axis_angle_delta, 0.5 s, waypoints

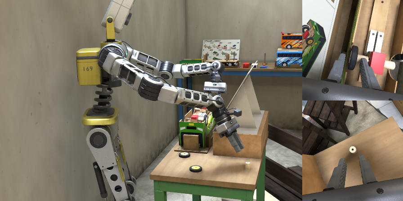R 573 -423 85, 44 -27 -86, -56 -83 -2, 27. L 545 45 153, -17 -38 -91, -94 34 4, 31. Base. Camera 201 -2053 665, 1 98 -22, 100 -2 -4

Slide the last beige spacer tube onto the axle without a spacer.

right position: 0.2 -0.1 -0.3; rotation: -0.27 0.96 0.00 1.4
left position: 0.4 1.0 2.8; rotation: -0.37 0.90 -0.23 0.1
base: 0.0 0.0 0.0
